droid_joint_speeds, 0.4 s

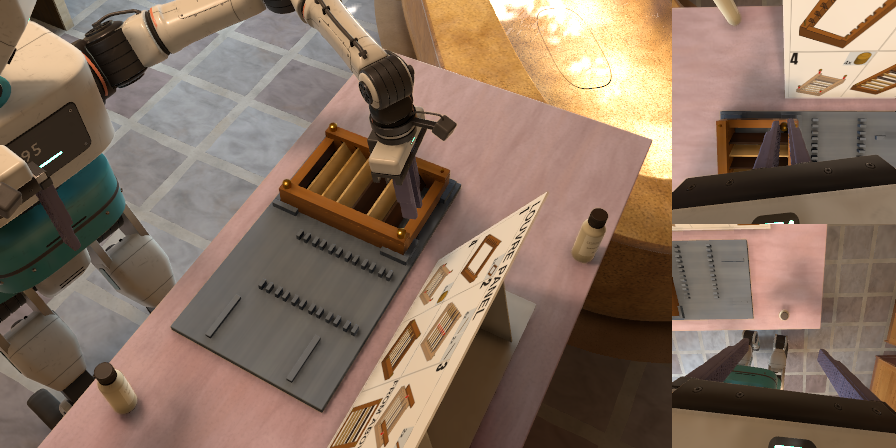R joints 151 29 -112 95 -38 99 -120, 349 -130 332, 0 0 -100, 0 -100 0, 128. L joints 119 53 -119 79 100 -79 41, 568 396 122, 20 6 -98, 30 -95 1, 15. Torso joints 239. Base. Camera 957 -227 1023, -41 45 -79, 77 64 -3

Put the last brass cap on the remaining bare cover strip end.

[0.00, 0.00, 0.00, 0.00, 0.00, 0.00, 0.00, 0.00, 0.03, 0.35, 0.02, -0.23, -0.07, -0.10, -0.55, 1.00, 0.001, 0.000, 0.000, 0.000]
